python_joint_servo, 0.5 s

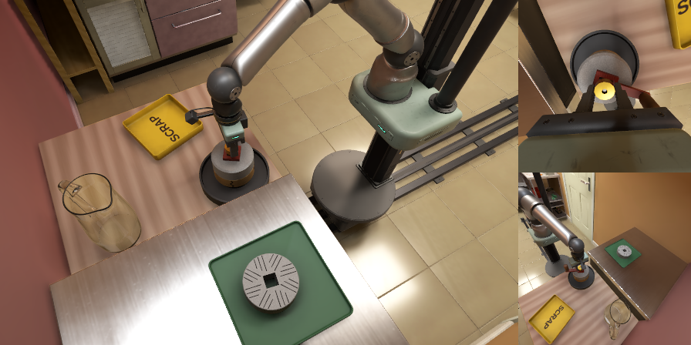R joints 11 41 26 75 -18 68 -156, 650 45 165, 0 0 -100, -15 -99 0, 36. Torso joints 525. Base. Camera 858 595 944, -25 -48 -84, -88 48 0
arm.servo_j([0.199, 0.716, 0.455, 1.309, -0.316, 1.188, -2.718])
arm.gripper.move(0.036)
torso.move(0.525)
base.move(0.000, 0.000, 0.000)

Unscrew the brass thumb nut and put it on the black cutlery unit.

arm.servo_j([0.087, 0.688, 0.264, 1.303, -0.182, 1.177, -1.906])
arm.gripper.move(0.049)
